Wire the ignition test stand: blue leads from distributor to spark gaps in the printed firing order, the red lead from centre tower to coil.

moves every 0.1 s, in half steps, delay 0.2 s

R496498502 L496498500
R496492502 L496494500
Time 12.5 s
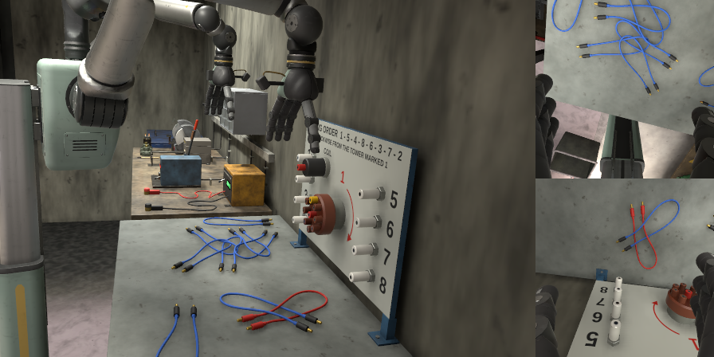C513 R515533489500600500453500588126t500425645i523574647m500574647r477574647e442456466 L462532618501600500548499412126t500576645i523426647m500426647r477426647e388451644

R496480500e504482504 L496482502e504484498
R496464500e504466502 L496464502e504466500
R496452502e504456504 L496452500e504458498
R494446502e504454508 L496446500e502456492
R496448500e504456508 L496450502e502456494
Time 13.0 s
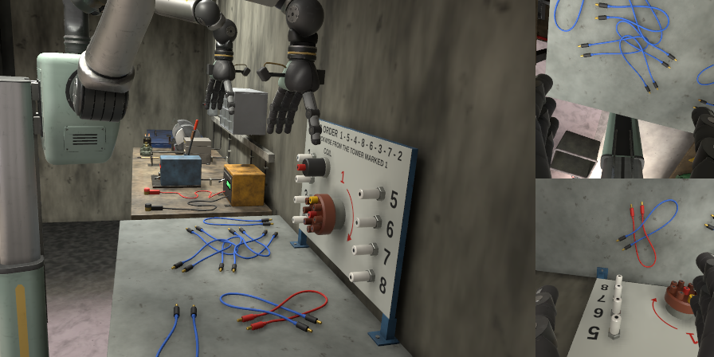C513 R515527489500600500453500588126t500425645i523574647m500574647r477574647e441452466 L462526618501600500548499412126t500576645i523426647m500426647r477426647e388447644

R496456500e504458504 L496458502e504460498
R496460502e506460502 L496460502e504462498
R498460502e506462502 L498462500e504462498
R498470500e508466498 L496472500e508466502
R496486500e506482496 Le508482504
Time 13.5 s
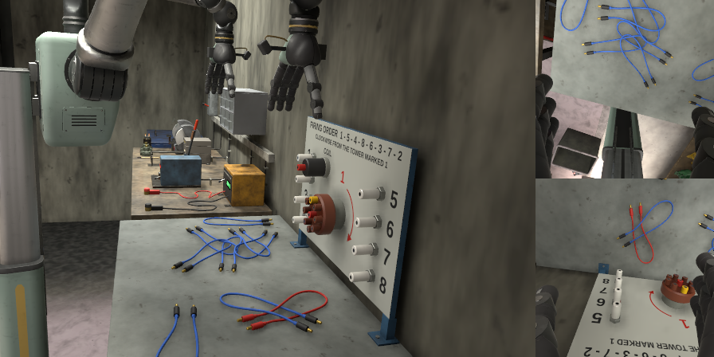C513 R514515490500600500453500588126t500425645i523574647m500574647r477574647e441439467 L462514618501600500548499412126t500576645i523426647m500426647r477426647e388435644

L496496502
hold
hold
hold
hold
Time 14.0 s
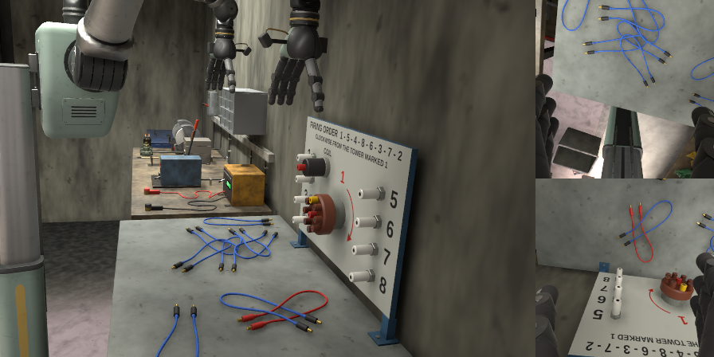C513 R515512489500600500453500588126t500425645i523574647m500574647r477574647e442435466 L462511618500600500548500412126t500576645i523426647m500426647r477426647e388430644

Li500495498r500495498
Li500487494r500487494
Li500481490r500481490
Li500485491r500485491
Li500487491r500487491
Li500488491r500488491
hold
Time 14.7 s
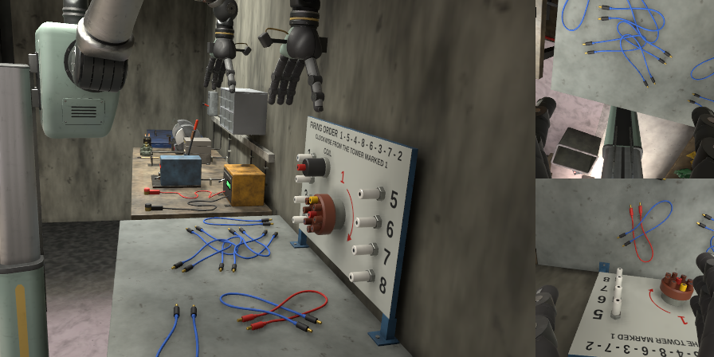C513 R515512489500600500453500588126t500425645i523574647m500574647r477574647e442435466 L462511618501600500548500412126t500576645i523409638m500426647r477409638e388430644

hold
hold
Ri500505498r500505498
Ri500514493r500514493
Ri500523487r500523487
hold
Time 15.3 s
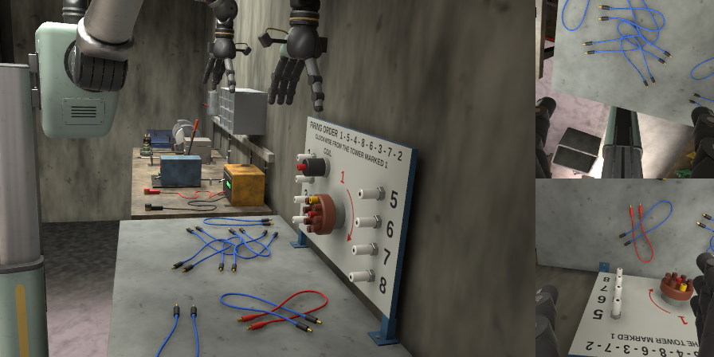C513 R515512489500600500453500588126t500425645i523575646m500574647r477575646e442435466 L462511618500600500548500412126t500576645i523398629m500426647r477398629e388430644

Ri500513491r500513491
Ri500509493r500509493
hold
hold
B500499499
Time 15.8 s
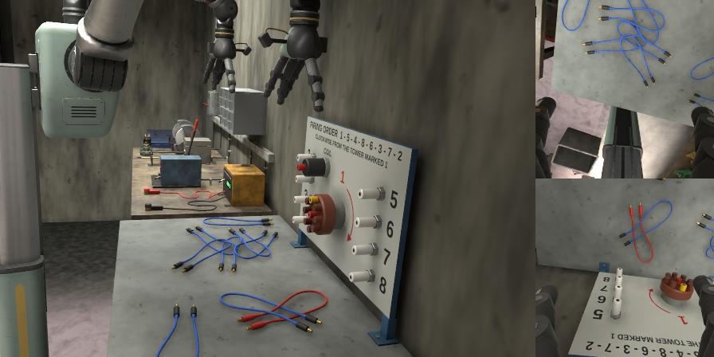C513 R515512489500600500453500588126t500424645i523599632m500574647r477599632e442435466 L462511618500600500548500412126t500576645i523398629m500426647r477398629e388430644

B498492491
B493480476
B488467462
B485459452
B485456449
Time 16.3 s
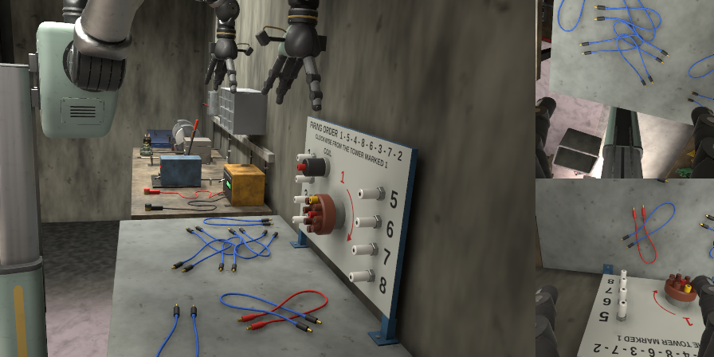C513 R513511483500600499456501590126t500425645i523603629m500574647r477603629e440435459 L465512613501600499545499411126t500576645i523397629m500426647r477397629e392430639

B486460453
B489468462
B493481478
hold
hold
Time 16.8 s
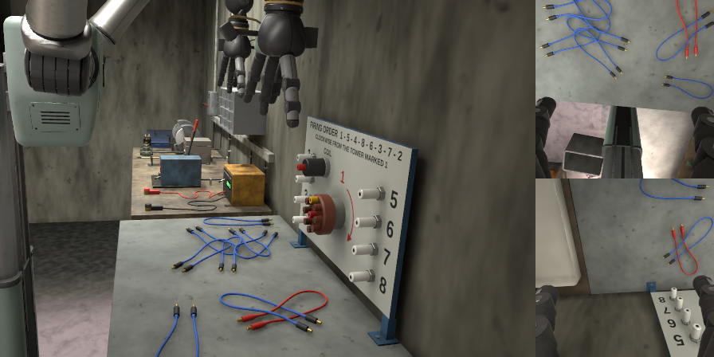C513 R501513428500600501472499596126t500424645i523603629m500574647r477603629e424435424 L476511564500600501529501404126t500576645i523397629m500426647r477397629e409430609

hold
hold
hold
R496504478
hold
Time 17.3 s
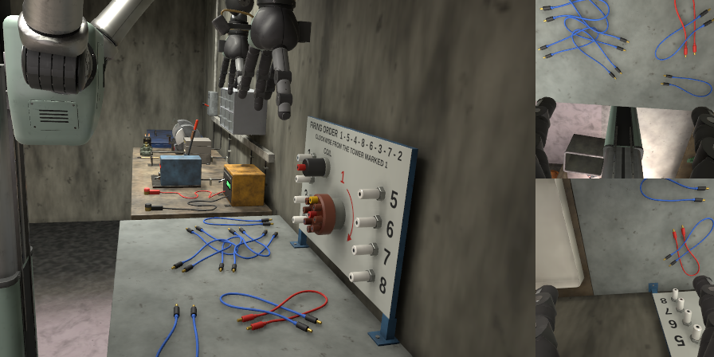C513 R499511432500600499473501596126t500424645i523603629m500574647r477603629e424435422 L476512569500600499528499404126t500576645i523397629m500426647r477397629e410430608

hold
hold
hold
R497498505 L496500503 E506499
L497498495 E526496
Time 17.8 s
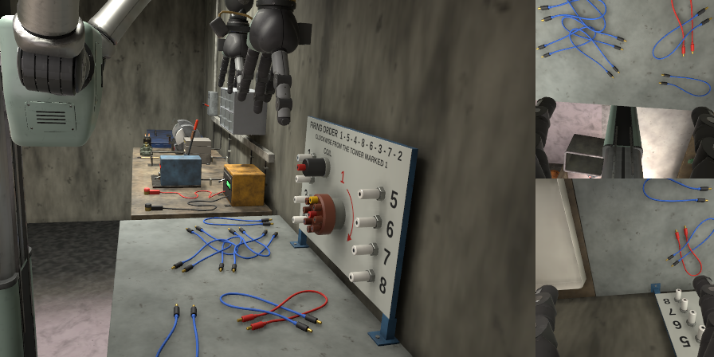C513 R499512428500600500474500596126t500424645i523603629m500574647r477603629e423435422 L476511565501600500528500404126t500576645i523397629m500426647r477397629e410430607

R497500493 E556492
E583488
E592486
E579488
E550493
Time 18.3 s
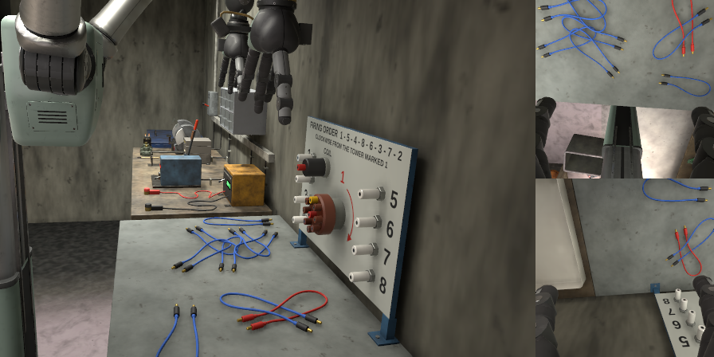C513 R500512428500600500474500596126t500424645i523603629m500574647r477603629e423435422 L476511565500600500528500404126t500576645i523397629m500426647r477397629e410430607

hold
hold
hold
hold
hold
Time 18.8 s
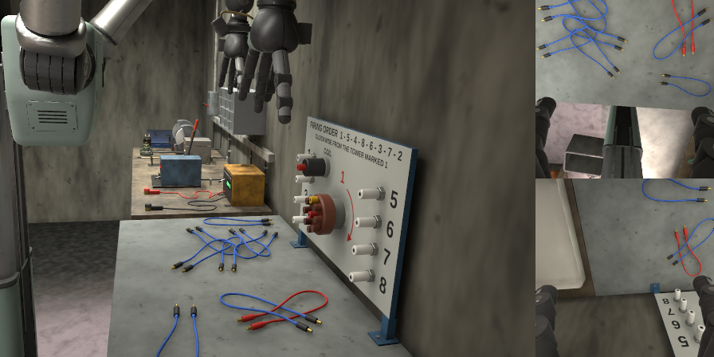C513 R500512429500600500473500596126t500424645i523603629m500574647r477603629e423435422 L476511566500600500528499404126t500576645i523397629m500426647r477397629e410430607

hold
L490512522499488498500t500498500m500502500
L480528542497474497500t500495500m500506500
L473540559495460496500t500492500m500509500
L470548568495450496500t500490500m500510500
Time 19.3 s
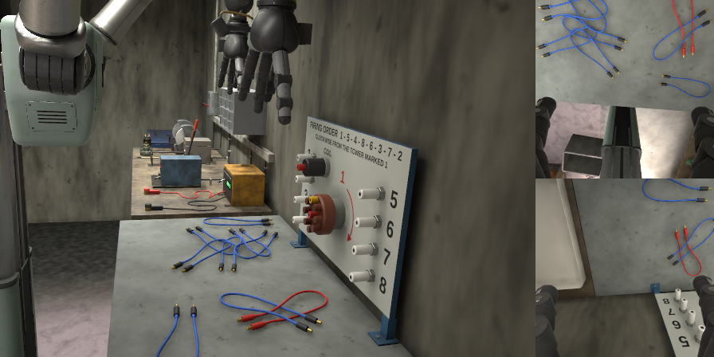C513 R500512428500600500473500596126t500424645i523603629m500574647r477603629e423435422 L476512566501600500531499405126t500575645i523397629m500427647r477397629e410431610

L470550568495444496500t500490500m500510500
L471548565493442496500t500491500m500510500
L470546560492440498500t500493500m500510500
L470546560492440498500t500494500m500511500e470538566
L473542559490440499500t500494499m500511499
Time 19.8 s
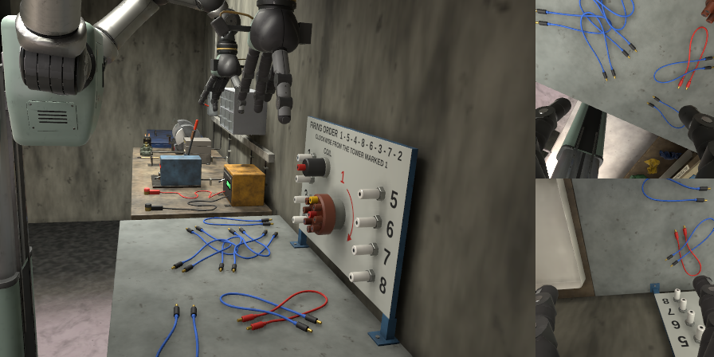C513 R499512429500600500473500596126t500424645i523603629m500574647r477603629e423435422 L469525584506600495571493430102t500562646i523397629m500442647r477397629e405440633

L473542557490440499500t500493499m500511495
L473542557490442499500t500492499m500511491
L476540555490442499500t500492500m500511488
L476540554489440501500t500491497m500510488e460540545
L476540554487440502500t500491494m500510493
